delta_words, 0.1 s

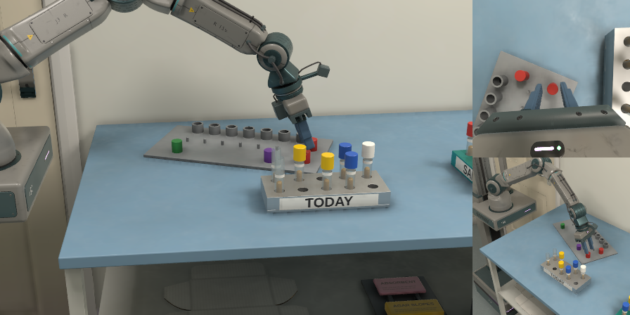R 153 581 1535, 33 94 7, 17 1 -99, 36. Base. Camera 1492, -1 38 93, 100 1 0

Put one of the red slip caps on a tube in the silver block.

R down 3 tipaway 0 B500500500
